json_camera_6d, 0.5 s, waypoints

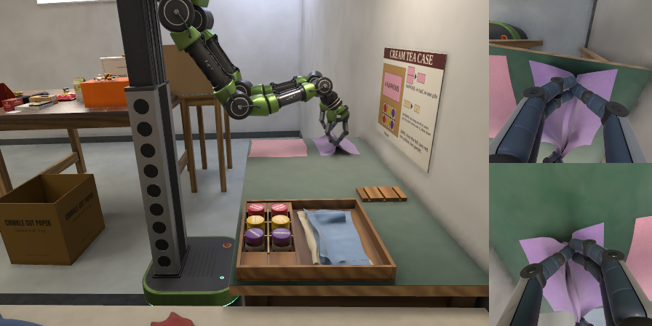R 383 -90 1403, 4 94 35, -99 0 13, 0, tips 0 -4 146, 12 8 147, -12 8 147. L 398 -165 1597, 4 94 35, 100 -4 -2, 0, tips 0 10 145, 12 -1 146, -12 -2 146. Base. Camera 487, -5 -93 -35
{"right": {"position": [0.383, -0.090, 1.403], "rotation": [-0.124, 0.349, -0.929, -0.991, -0.001, 0.132], "gripper": 0.000, "thumb": [0.000, -0.004, 0.146], "index": [0.012, 0.008, 0.147], "middle": [-0.012, 0.008, 0.147]}, "left": {"position": [0.398, -0.165, 1.597], "rotation": [0.002, -0.350, 0.937, 0.999, -0.037, -0.016], "gripper": 0.000, "thumb": [0.000, 0.010, 0.145], "index": [0.012, -0.001, 0.146], "middle": [-0.012, -0.002, 0.146]}, "base": [0.000, 0.000, 0.000]}

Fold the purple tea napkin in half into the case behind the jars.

{"right": {"position": [0.383, -0.130, 1.388], "rotation": [-0.123, 0.346, -0.930, -0.992, -0.015, 0.126], "gripper": 0.000, "thumb": [0.000, 0.020, 0.131], "index": [0.012, -0.011, 0.137], "middle": [-0.012, -0.011, 0.138]}, "left": {"position": [0.399, -0.204, 1.582], "rotation": [0.010, -0.352, 0.936, 0.999, -0.034, -0.023], "gripper": 0.000, "thumb": [0.000, -0.012, 0.133], "index": [0.012, 0.015, 0.138], "middle": [-0.012, 0.014, 0.137]}, "base": [0.000, 0.000, 0.000]}
